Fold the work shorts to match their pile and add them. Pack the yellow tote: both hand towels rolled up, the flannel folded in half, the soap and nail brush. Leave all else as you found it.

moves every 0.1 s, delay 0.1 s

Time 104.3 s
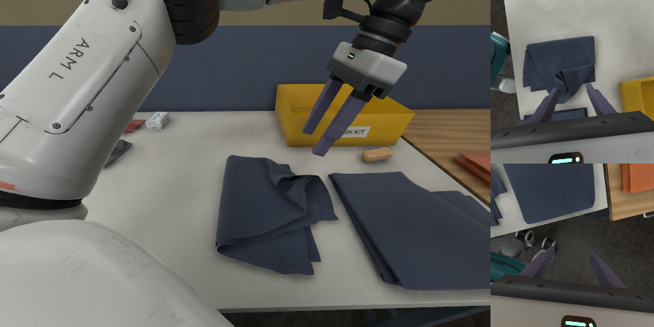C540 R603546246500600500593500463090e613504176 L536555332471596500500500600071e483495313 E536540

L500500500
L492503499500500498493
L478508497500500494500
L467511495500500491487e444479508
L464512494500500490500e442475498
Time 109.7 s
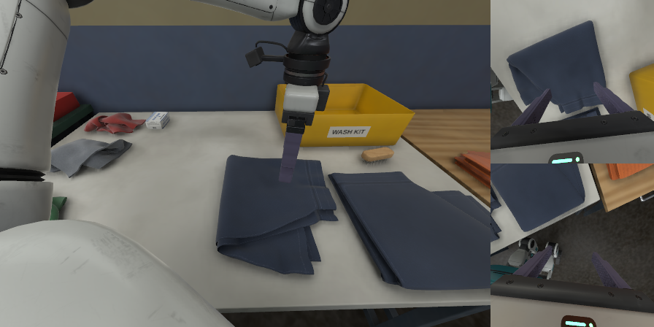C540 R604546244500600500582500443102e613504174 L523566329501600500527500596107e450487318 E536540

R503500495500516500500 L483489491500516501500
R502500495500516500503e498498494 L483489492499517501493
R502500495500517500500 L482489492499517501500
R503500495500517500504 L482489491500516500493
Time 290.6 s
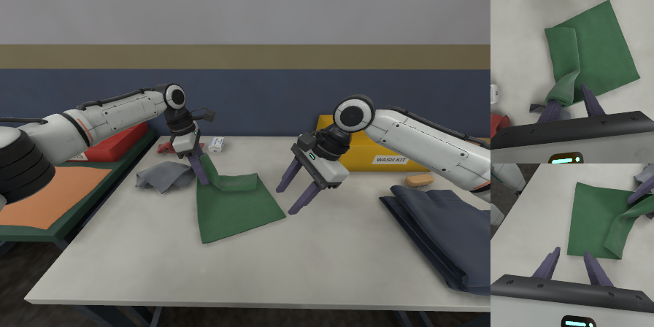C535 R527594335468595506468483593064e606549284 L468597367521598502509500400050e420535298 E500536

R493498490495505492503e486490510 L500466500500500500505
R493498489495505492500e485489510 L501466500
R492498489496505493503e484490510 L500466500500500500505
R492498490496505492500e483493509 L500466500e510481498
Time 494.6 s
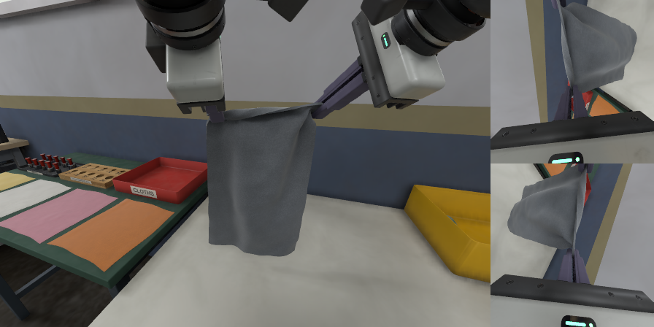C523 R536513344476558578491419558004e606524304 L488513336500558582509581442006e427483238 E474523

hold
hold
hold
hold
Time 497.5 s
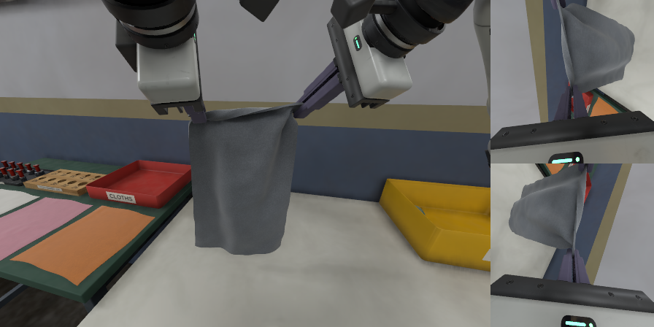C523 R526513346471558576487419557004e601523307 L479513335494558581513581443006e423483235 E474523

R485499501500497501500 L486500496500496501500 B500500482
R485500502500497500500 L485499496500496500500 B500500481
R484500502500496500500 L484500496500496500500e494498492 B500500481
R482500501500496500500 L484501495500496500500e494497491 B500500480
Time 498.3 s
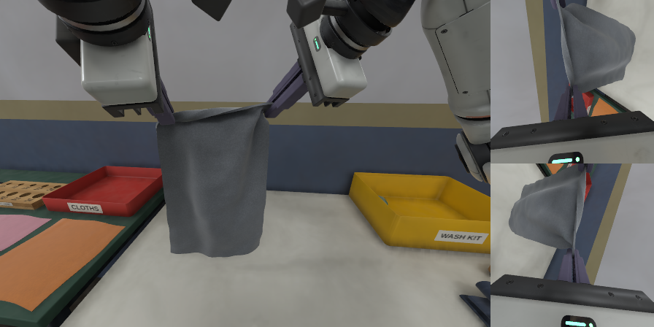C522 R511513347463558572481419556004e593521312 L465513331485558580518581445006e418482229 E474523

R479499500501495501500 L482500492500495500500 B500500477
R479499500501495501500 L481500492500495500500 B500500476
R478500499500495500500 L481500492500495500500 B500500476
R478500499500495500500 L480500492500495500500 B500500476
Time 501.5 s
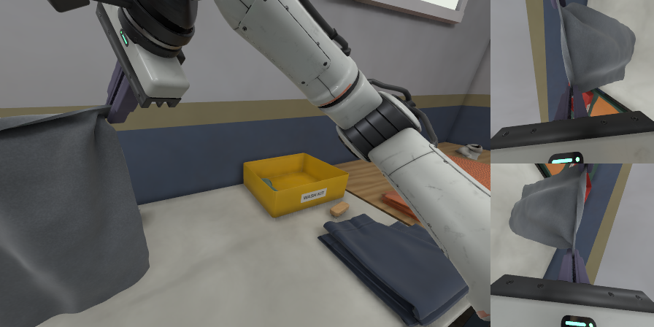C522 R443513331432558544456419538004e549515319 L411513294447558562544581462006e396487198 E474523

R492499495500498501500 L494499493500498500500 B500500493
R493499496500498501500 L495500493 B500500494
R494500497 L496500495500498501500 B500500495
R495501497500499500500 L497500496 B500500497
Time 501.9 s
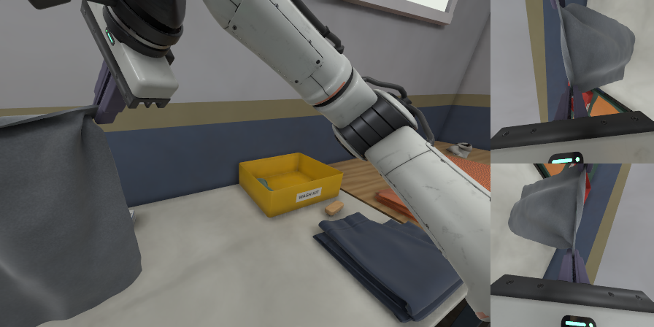C522 R439512329430558542455419537004e547514319 L408513291446558561545581463006e395488196 E474523

R496500497 L497500496500499500500 B500500498
R497500498500499500500 L497500497
R498500499 L498500498500499500500
R499500499500499500500 L499500498
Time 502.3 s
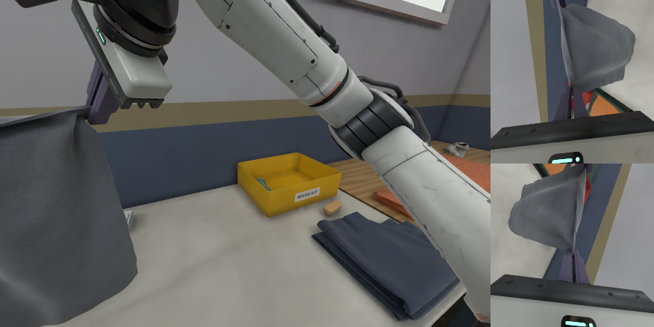C522 R438513328430558541455419536004e546514318 L407513290445558560545581464006e395488195 E474523

hold
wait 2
R500500500
hold
E511505
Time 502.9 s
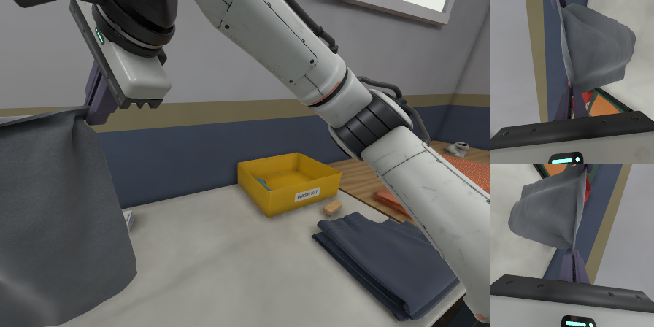C523 R437513327429558541454419536004e546514318 L407512289444558560546581464006e395488195 E474523

E536517
E566532
E587543
E587543
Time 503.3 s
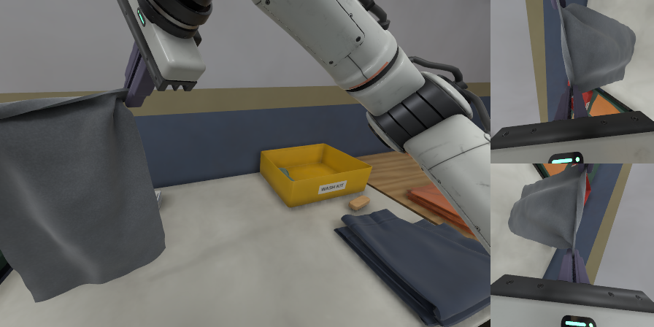C527 R456511337437558552461419543004e561512309 L419511305455558568539581456006e391486214 E484528

E565532
hold
hold
hold
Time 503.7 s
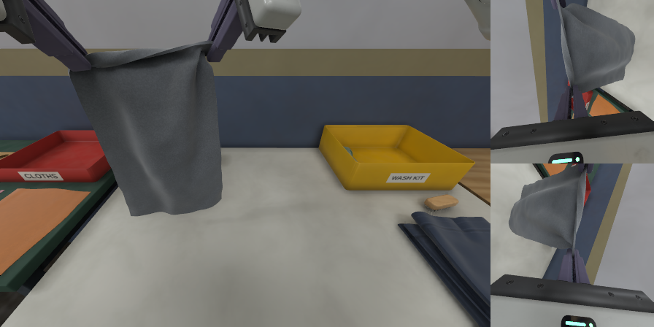C535 R486508345454558567474419552004e580509291 L443508324475558578526581448006e391483244 E499535

hold
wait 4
R502500501 L501500502
R511501508500503500500 L509502513500503500500e502504515
R522502515500507500500 L518504525500507500500e505507524
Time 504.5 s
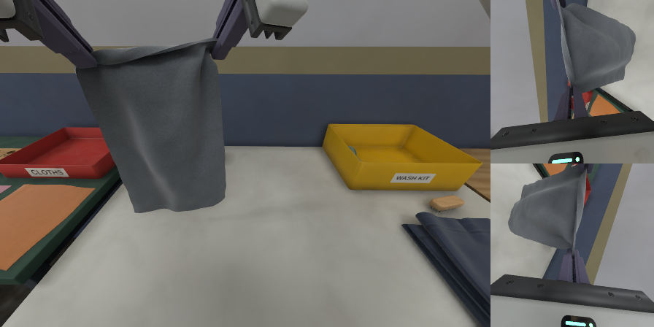C535 R488508346454558568475419552004e581509290 L444507325476558578525581448006e392483245 E500535

R527504518500508500500 L522506531500508500500
R527503517500508500500 L523505531500508500500
R526502517500508500500 L523504530501508500500
R526502518500509500500 L522504531501509500500
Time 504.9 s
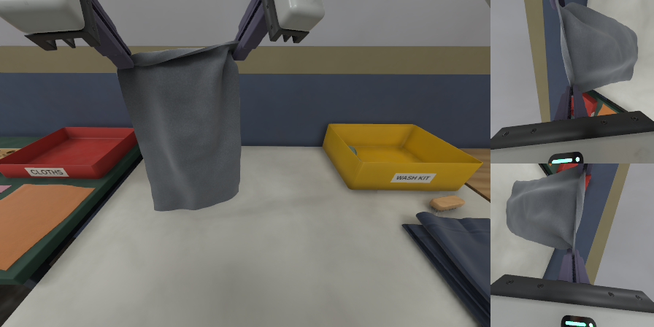C535 R498509352462558572480419555004e585510289 L453509337484558580519581445006e395485255 E500535

R526503518500509500500 L522504531501509500500
R526503517500508500500 L522504531501508500500e511502516
R527503517500508500500 L523504530500508500500e512502515
R527503517500508500500 L523504530500509500500e512505517
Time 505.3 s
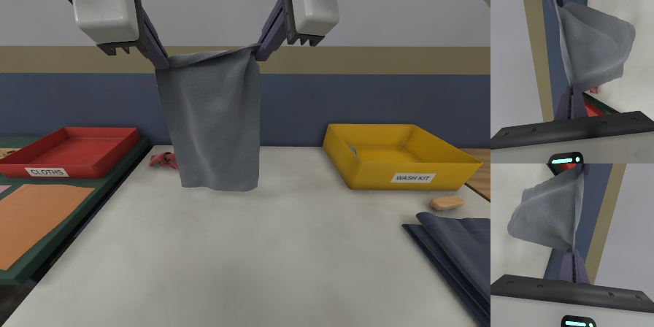C535 R510510360471558576488419557004e589512288 L463512350494558581513581443006e400487263 E500535

R526503518500509500500 L522505531501509500500e511507517
R525503517500508500500 L521505531501508500500e512507517
R521504516500506500500 L518505527501506500500e511507516
R516505516500505500500 L514506524501505500500e510506513
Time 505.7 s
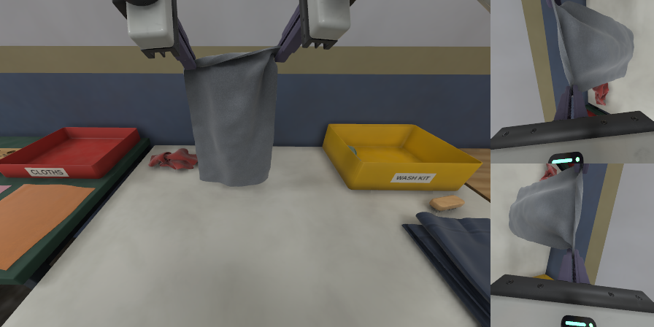C535 R521511368481558579495419558004e591513287 L472514363504558581505581441006e406489271 E500535

R513505516500505500500 L512506523501504500500
R512505516501504500500 L512507523501504500500
R513505515501504500500 L512507523501504500500
R514505516500504500500 L512506523500504500500
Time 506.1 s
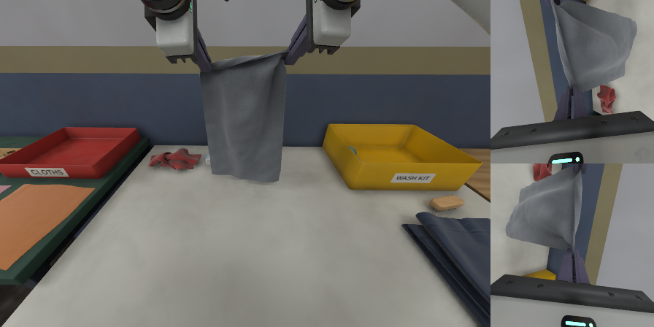C535 R527514375486558580499419558004e592514288 L479517373510558581501581442006e412492277 E500535

R513505516500504500500 L511506523500504500500
R512507513500504500500 L510508521501504500500
R507510504 L507511509500502500500
R501514493499500500500 L502513495499501500500
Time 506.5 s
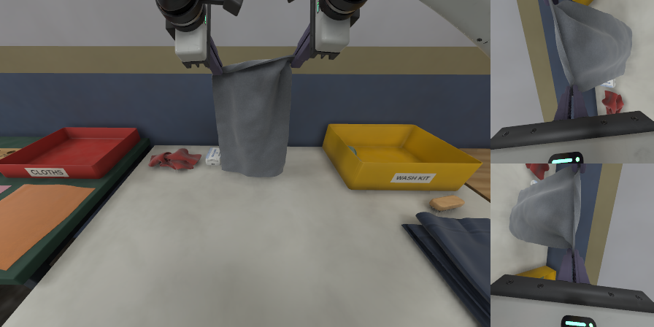C535 R533516381491558581502419558004e591516289 L484520383514558580498581441006e417496283 E500535

R499516488498500500500 L499514488499500500500e491499496
R499516487498500500500 L498515487498500500500e491498495
R499514484497500500500 L499514484497500500500
R500511480497500500500e509500495 L499512480497500500500
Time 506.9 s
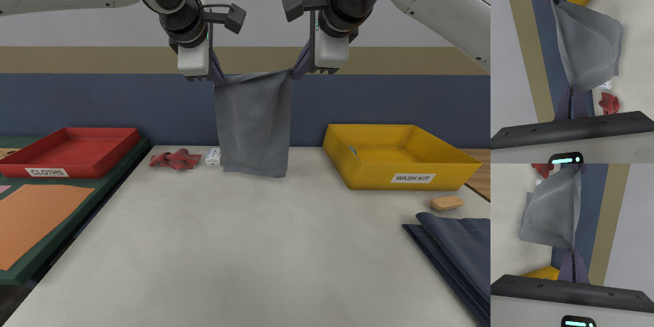C535 R533523377491559580502420560004e595519288 L484526379515560579497580440006e414496282 E500535

R498509477497500500500 L498510477497500500500
R499509476496500500500 L498509476497500500500
R498510477496500500500 L499510477496500500500
R499511477496500501500 L499511477496500501500
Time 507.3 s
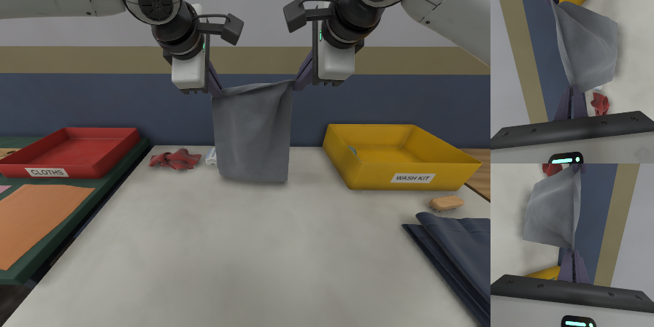C535 R533527368491563577502423563004e598519286 L483531370515563576498577437006e409496279 E500535

R499515474495500501500 L498515475495500501500e492497493
R498520471493500500500 L498520472493500500500e491498493
R498523470493500500500 L498522471493500500500
R498524470493500500500 L498523471493500501500
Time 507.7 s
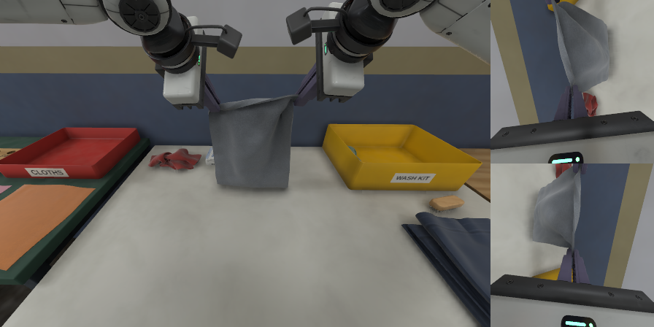C535 R532534357491568573503427569004e602521285 L483538359515568572497573431006e405495277 E500535

R498523470493500500500 L498522471493500501500
R498521472493500500500 L499520473493500500500
R499513482495500500500 L499513483495500500500
R500505494
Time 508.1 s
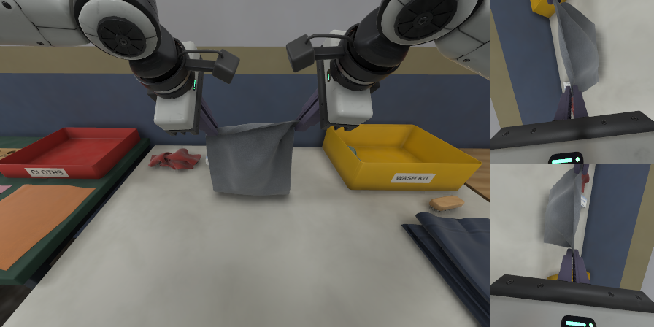C535 R531544344491575566504434575004e604523283 L482547346515575565497566425006e402496275 E500535

L500501500
hold
hold
R500499500
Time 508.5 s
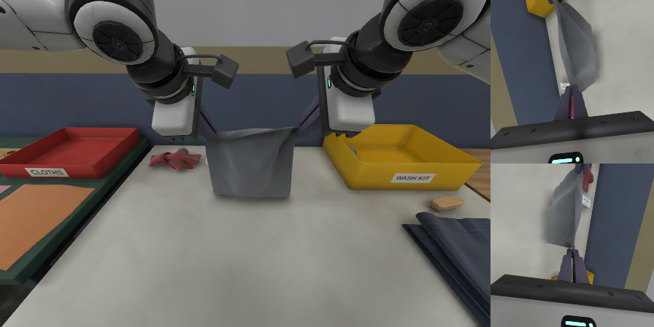C535 R531545342491576565504435576004e604524283 L482548345515576564497565424006e402497275 E500535

hold
hold
hold
hold
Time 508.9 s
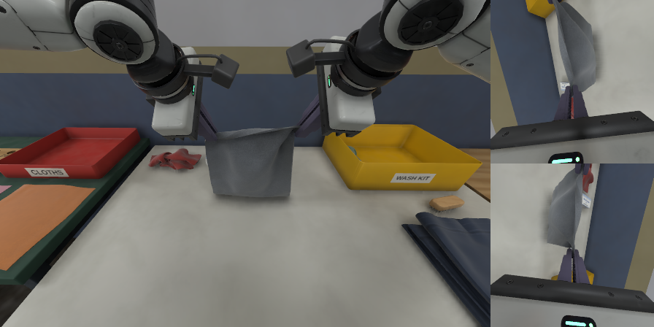C535 R531545342491576564504436576004e604524283 L482548345515576563497564424006e402497275 E500535

hold
hold
hold
hold
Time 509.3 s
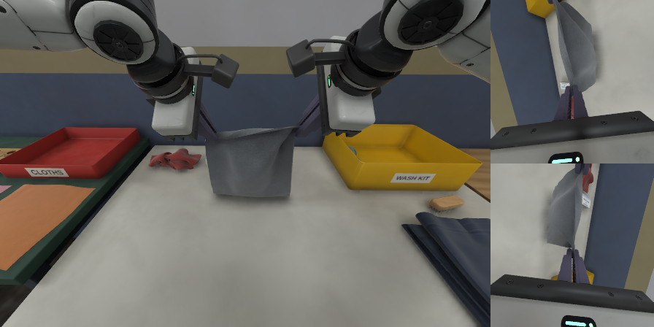C535 R531545342491576565504435576004e604524283 L482548345515576563497564424006e402497275 E500535

hold
hold
hold
hold
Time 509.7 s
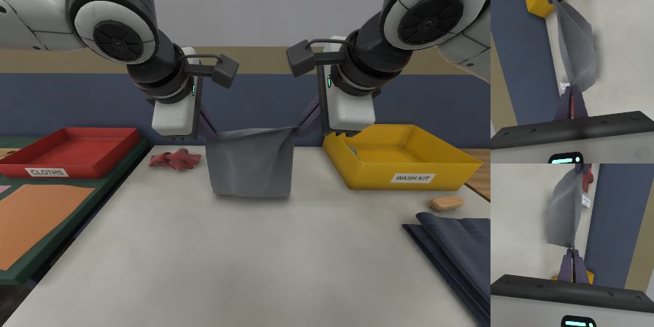C535 R531545342491576565504435576004e604524283 L482548345515576563497564424006e402497275 E500535

hold
R499512487496500500500e503500498 L499512488496500500500e498499498
R498525475492500500500 L498524476492500500500
R499529470491500500500 L498528471491500500500
R499529471490500500500 L498528472490500500500
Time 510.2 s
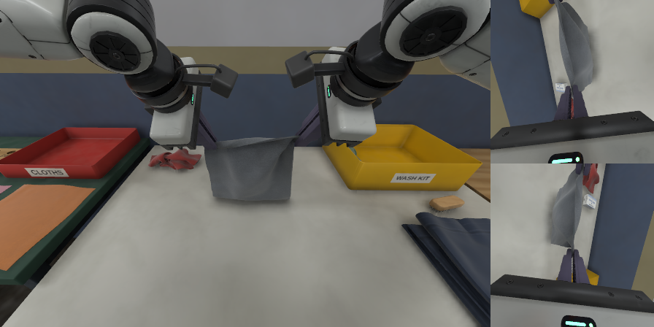C535 R530550337491579560504440580004e605524283 L481553340515579559497560420006e401497275 E500535

R498529471490499501500 L499527472490500501500
R498528470490499501500 L498527472490500501500
R498528469490500500500 L498528472491500501500e498504501
R498528470490500500500 L498528472491500500500e498504501
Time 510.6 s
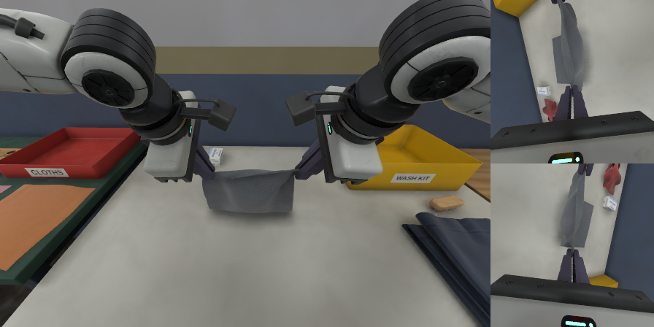C535 R530563324489587549504452587004e607529282 L480565328514587547496548413006e399500276 E500535

R498529470490500500500 L498527472490500500500e498506503
R499528471491500500500 L498526472490500500500e498508504
R498526474492500500500 L499524475491500501500e500507505
R498523477492500500500 L499522478492500501500e500506504
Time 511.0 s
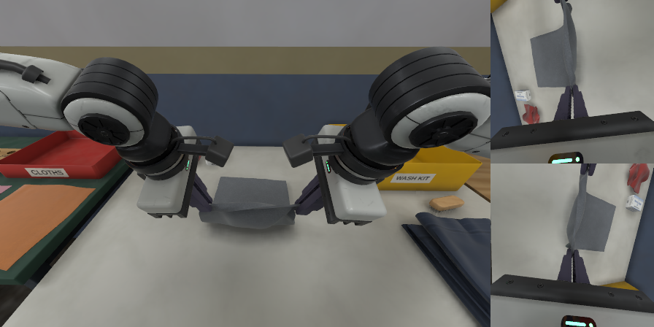C535 R529575311490593536504464593004e608533283 L480577316514593535496536407006e398502277 E500535

R499521480493500500500 L499521480493500500500e499506504
R499521480493500501500 L499521481493500500500
R499522480493500501500 L499520481493500500500
R499522479493500500500 L499521481493500500500
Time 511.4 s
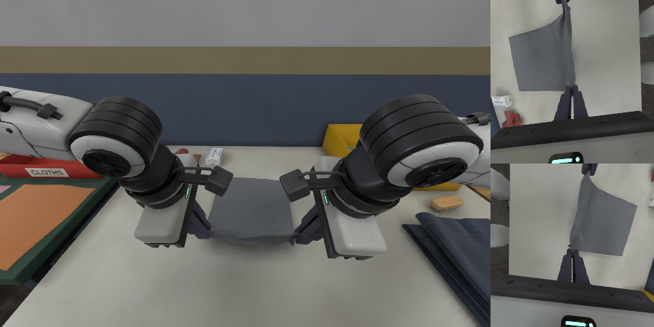C535 R528585302489596526504474596004e609538282 L479587307513596525496526403006e398505279 E500535

R498521479493500500500 L498520481493500500500
R498521479493500500500 L498520481493500500500
R499522480493500500500 L499520480493500500500
R499521481493500500500 L499520481494500501500
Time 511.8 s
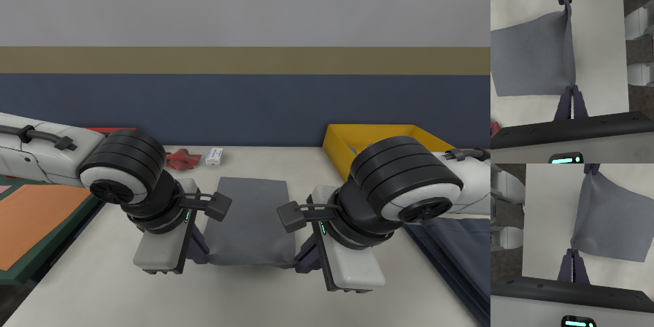C535 R527595292489598516505484599004e609543283 L478596298513598515496516401006e398510281 E500535

R499518484494500500500e502507498 L499518484494500501500e503505505
R499516487495500501500 L499515487495500500500
R500514488496500500500 L499513489495500500500
R500514488496500500500 L499513489495500500500
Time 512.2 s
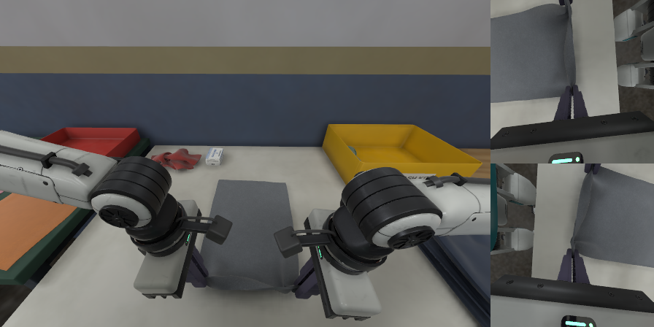C535 R527603285488599508505493600004e609547282 L478603291512599507496507400006e399512283 E500535

R499514488495499500500 L500513489496500500500
R499513490495500500500 L500512490496500500500
R499508494 L499507494
R500503498
